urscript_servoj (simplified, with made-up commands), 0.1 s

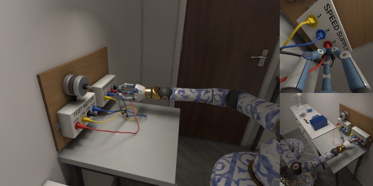R joints 65 102 87 87 57 -2 -99, 775 -101 110, 93 37 -9, 36 -80 48, 4, tips 0 -9 148, 9 5 148, -8 6 148. Torso joints 525. Camera 206 516 505, 52 -74 -43, -81 -58 2
servoj([1.1383, 1.7858, 1.5195, 1.5160, 1.0026, -0.0316, -1.7213])
rq_move(248)
set_thumb([0.000, -0.009, 0.148])
set_index([0.009, 0.005, 0.148])
set_middle([-0.008, 0.006, 0.148])
set_torso([0.525])

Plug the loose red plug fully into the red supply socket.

servoj([1.1171, 1.7784, 1.5197, 1.4940, 1.0060, -0.0277, -1.7153])
rq_move(255)
set_thumb([0.000, 0.003, 0.142])
set_index([-0.004, -0.003, 0.140])
set_middle([0.004, -0.002, 0.140])
